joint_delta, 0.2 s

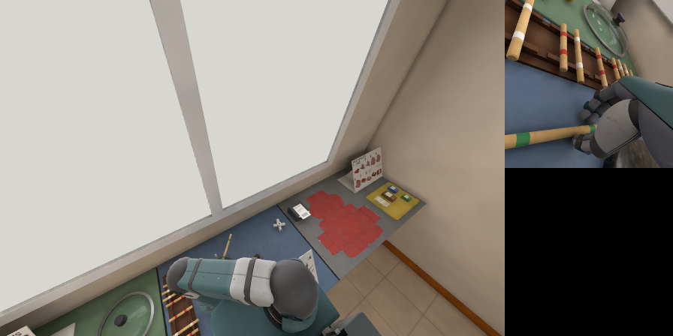R joints -50 106 99 -62 -8, 253 248 16, 7 -5 -100, 55 84 0, 24, tips 14 27 124, 24 64 125, 6 68 126. Torso joints 967. Base. Camera 13 133 1166, 65 -35 -67, -48 -88 0

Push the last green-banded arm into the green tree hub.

R500500499500500505t500498500i500504500m500502500 B500500500
